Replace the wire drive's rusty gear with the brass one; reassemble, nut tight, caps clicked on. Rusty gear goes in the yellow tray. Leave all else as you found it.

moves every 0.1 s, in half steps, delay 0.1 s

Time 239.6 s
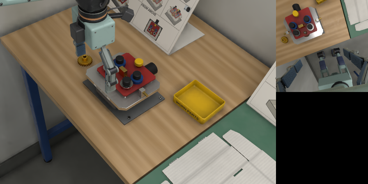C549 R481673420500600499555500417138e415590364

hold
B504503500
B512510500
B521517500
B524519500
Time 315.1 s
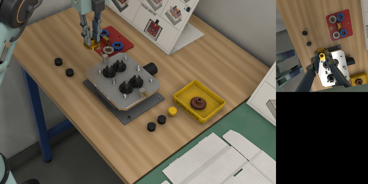C549 R479692470500600501579500562019e445599390

R565514402
R558528414498502499500
R538536444
R514536478
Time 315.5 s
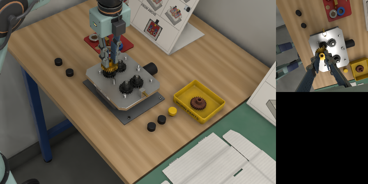C549 R492696450500600501580500560019e444597383

R502524496
hold
hold
hold
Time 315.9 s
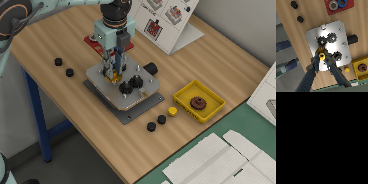C549 R493701449500600500580500561019e445597384

R500500500
R500504500
R501508498
R501510498
R498510499
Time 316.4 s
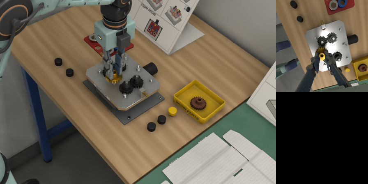C549 R493702449500600500580500561019e445598384

R498510499
R500510500
R500512500
R500510500
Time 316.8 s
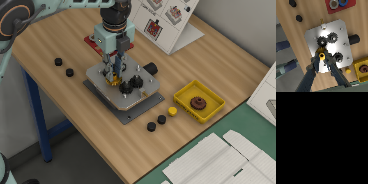C549 R493704449500600500580500560019e446598384

R498510499
R498510499
R500512500
R500510500
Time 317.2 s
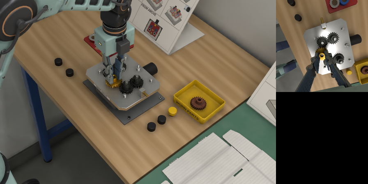C549 R493707449500600500580500561019e447599385

R500506500
hold
hold
R498502499500500500511
hold
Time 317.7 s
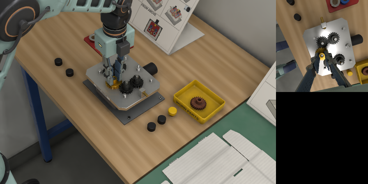C549 R493708449500600500580500561019e448599385

hold
R502500501
hold
hold
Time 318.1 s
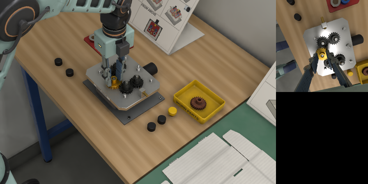C549 R493708449500600500580500561030e448599385

R500484500
R500466504500502500500
R496450529500508500500
R489448559500520500506
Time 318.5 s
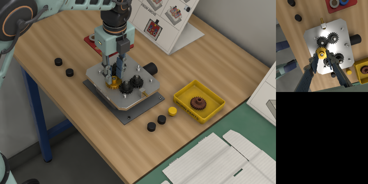C549 R493703450500600500580500559030e446598385

R486464588499550502500
R485482609501580503500
R484496620499594502500
R482500621500598500500
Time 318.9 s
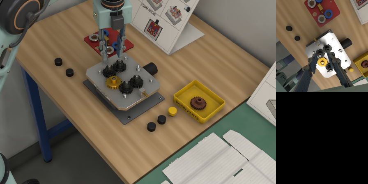C549 R490696470500600500598500519036e450604399

R482502621500598500500
R483504617502596501500
R484520615502596501500
R484538606502588501500
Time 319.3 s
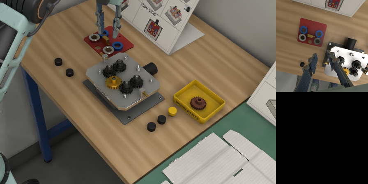C549 R486697496499600499586500448036e451617420

R488566578503552499500
R494582548503518499500
R498572523
R501548507
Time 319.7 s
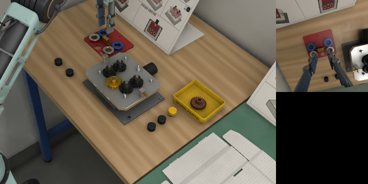C549 R484711511499600499564500423036e451628432

R501522498
hold
hold
hold
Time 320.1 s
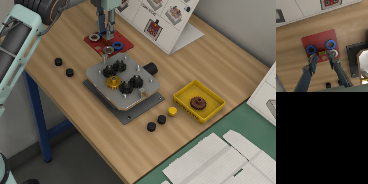C549 R484716511500600500564500424036e452628432

R500512500
R500524500
R501530498e510508502
R501526498e509508500
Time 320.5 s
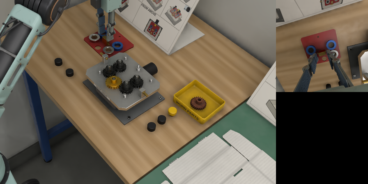C549 R484719511500600500565500424036e453629432

R500516500e504504500
hold
hold
R500500500500500500478
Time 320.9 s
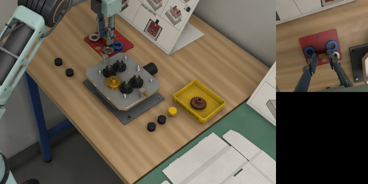C549 R484722511500600500565500424036e453630432

hold
hold
hold
hold
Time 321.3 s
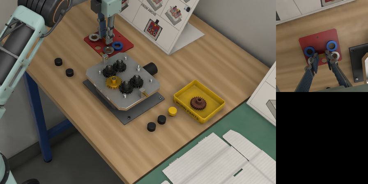C549 R484722511500600500565500424025e453630432

hold
hold
hold
R500486500
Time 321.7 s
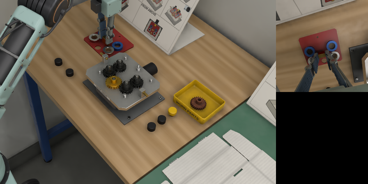C549 R484722511500600500565500424025e453630432

R500470500
R502440501
R502414501501500498500
R500400500
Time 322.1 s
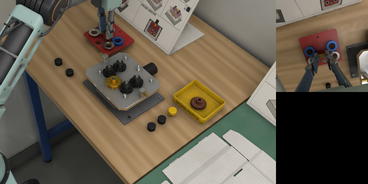C549 R484711511500600500565500424025e452627431

R501400494
R508410473
R514424447
R521454422
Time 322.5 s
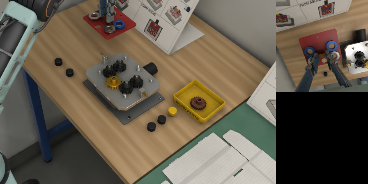C549 R485692506500600500565500424025e450620425

R526478406
R527494403
R527496403
R527496403
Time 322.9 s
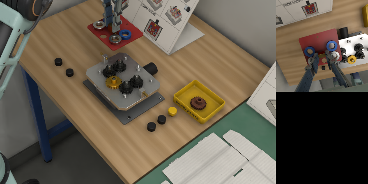C549 R491690485500600501565501424025e449608409

R527494403
R528496401498500499500
R527500405
R523510418
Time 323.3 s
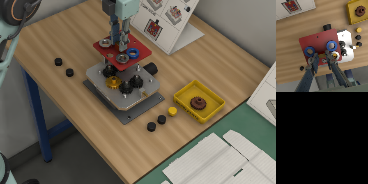C549 R497690464500600501565501424025e445600396

R519520436
R508526466
R501524487
R500512500
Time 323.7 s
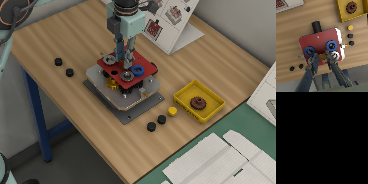C549 R500696455500600500565500424025e444599393

hold
hold
hold
R498496499
R498502499
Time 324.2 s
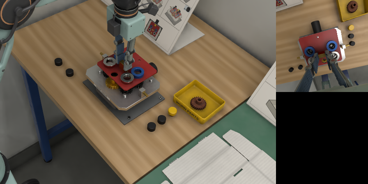C549 R500697455500600500565500424025e444599393

R498506499
R498508499
R498506499
R498506499
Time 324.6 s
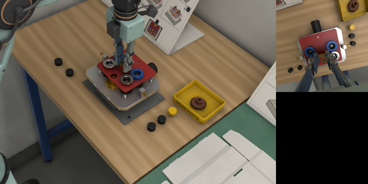C549 R499699455500600500565500424025e445599393

R501508498
R501508498
R500508500
R500508500
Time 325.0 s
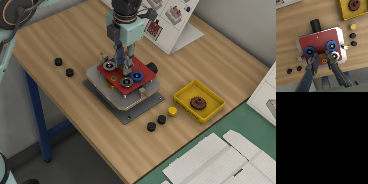C549 R500701455500600500565500424025e446600393

R498508499
R498504499
hold
R500500500
hold
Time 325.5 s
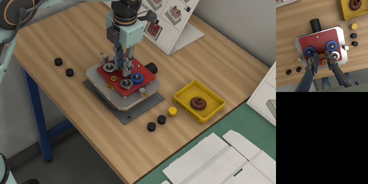C549 R499703455500600500565500424025e446600394

hold
R500496500
hold
hold
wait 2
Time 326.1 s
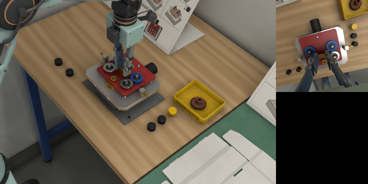C549 R499703455500600500565500424025e446600394

hold
hold
hold
R500500500500500500511
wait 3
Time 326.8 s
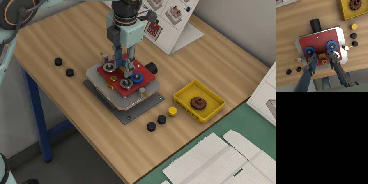C549 R499703455500600500565500424036e446600394

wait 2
R500486500
R506472496
R530462482
R558462468
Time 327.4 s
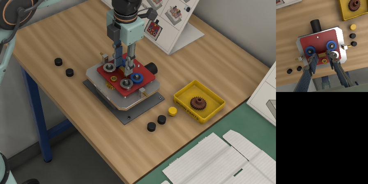C549 R500699454500600500565500424036e446600393

R583474456500500500500
R597490449
R604502443
R602512442
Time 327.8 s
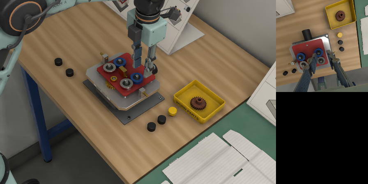C549 R519694444499600500565501424036e454604391

R591536448
R577564459
R548584475
R521590487
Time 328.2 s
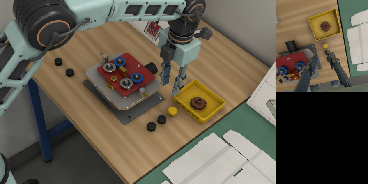C549 R537704434499600500565501424036e466612391

R506572496
R502546501
R497522501
hold
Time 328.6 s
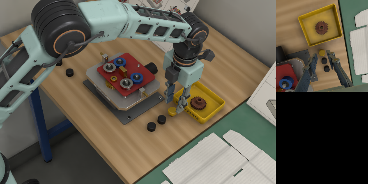C549 R539718433499600500565501424036e469614392

hold
hold
R500512500
R498524499
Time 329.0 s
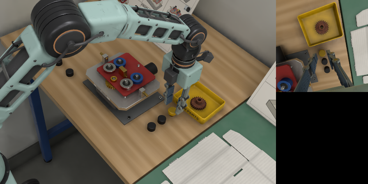C549 R539718433500600500565500424036e469615392

R498530499
R500528500
R500516500
hold
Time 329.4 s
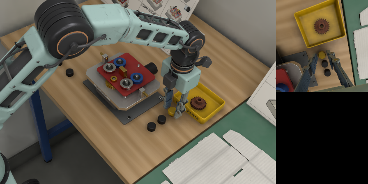C549 R539724433499600500565500424036e471616393

hold
R500500500501500498479
hold
R500500500
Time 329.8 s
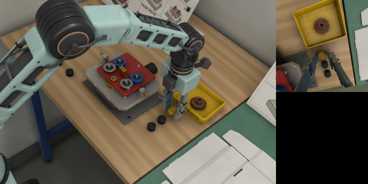C549 R539724433500600500565500424032e471616393

hold
hold
hold
hold
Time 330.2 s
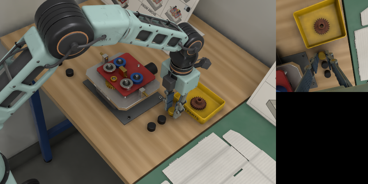C549 R539724433500600500565500424026e471616393

hold
R500482500
R500462500500496500500
R500440500500476500500
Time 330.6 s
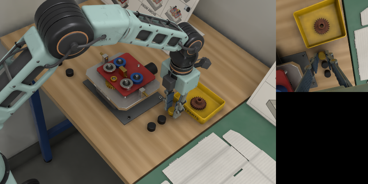C549 R539721433500600500565500424026e469614392

R500426500497450501500
R498420504498426499500
R493424510500410500500
R482430521500402500500
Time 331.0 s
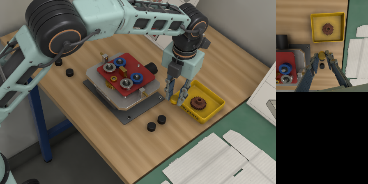C549 R538706434501600500591500458026e467611388

R472440534498400499500
R462456547498402499500
R455472552500402500500
R450486559500400500500
